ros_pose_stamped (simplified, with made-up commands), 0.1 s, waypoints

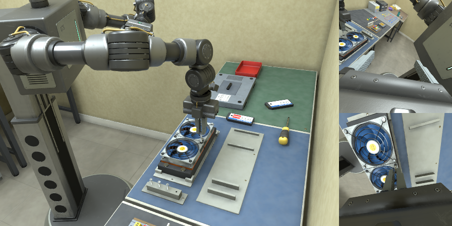R 609 -263 122, 0 0 -100, 91 -42 0, 8. L 350 70 336, -28 -88 -38, -95 20 24, 110. Base. Camera 553 -1069 717, -5 84 -54, 100 2 -7
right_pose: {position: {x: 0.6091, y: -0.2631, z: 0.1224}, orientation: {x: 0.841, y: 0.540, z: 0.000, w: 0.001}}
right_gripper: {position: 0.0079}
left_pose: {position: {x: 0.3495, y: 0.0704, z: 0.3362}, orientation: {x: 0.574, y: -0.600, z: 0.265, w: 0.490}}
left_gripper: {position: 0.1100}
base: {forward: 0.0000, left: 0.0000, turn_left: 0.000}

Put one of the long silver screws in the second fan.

right_pose: {position: {x: 0.6092, y: -0.2632, z: 0.1213}, orientation: {x: 0.841, y: 0.541, z: 0.005, w: -0.004}}
right_gripper: {position: 0.0000}
left_pose: {position: {x: 0.3493, y: 0.0704, z: 0.3364}, orientation: {x: 0.574, y: -0.600, z: 0.265, w: 0.490}}
